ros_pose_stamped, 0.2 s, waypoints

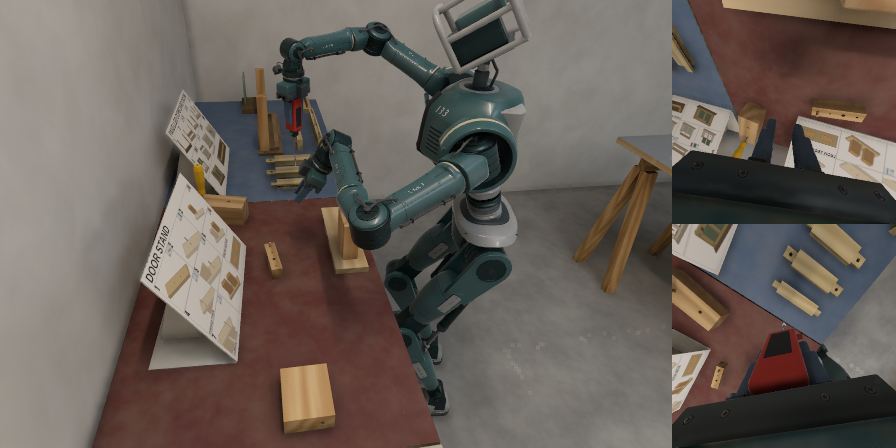R 552 -156 299, 0 -1 -100, -49 -87 1, 42. L 493 111 173, 52 -10 -85, -10 98 -17, 23. Base. Camera 303 1154 822, 6 -81 -58, -99 -10 3
right_pose: {position: {x: 0.5522, y: -0.1564, z: 0.2990}, orientation: {x: 0.968, y: -0.253, z: 0.004, w: 0.005}}
right_gripper: {position: 0.0418}
left_pose: {position: {x: 0.4930, y: 0.1106, z: 0.1734}, orientation: {x: -0.073, y: 0.959, z: -0.070, w: 0.264}}
left_gripper: {position: 0.0234}
base: {forward: 0.0000, left: 0.0000, turn_left: 0.000}

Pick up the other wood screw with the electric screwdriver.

right_pose: {position: {x: 0.5520, y: -0.1562, z: 0.3002}, orientation: {x: 0.968, y: -0.253, z: 0.004, w: 0.005}}
right_gripper: {position: 0.0320}
left_pose: {position: {x: 0.4954, y: 0.1145, z: 0.1705}, orientation: {x: -0.093, y: 0.960, z: -0.067, w: 0.255}}
base: {forward: 0.0000, left: -0.0001, turn_left: 0.001}
